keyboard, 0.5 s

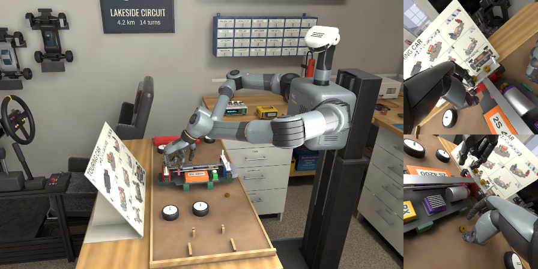R -69 683 1223, 0 100 1, -79 0 -62, 18, tips 17 22 123, 26 70 125, 6 44 75, -13 40 67. L -108 618 1056, 0 100 0, 100 0 7, 13, tips 17 -25 124, 25 -64 124, 6 -43 75, -13 -40 67. Base. Camera 737, 0 41 91, 100 -1 0

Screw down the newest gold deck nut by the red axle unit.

R> x1 L> a10 s5 z5 index 0 -3 0
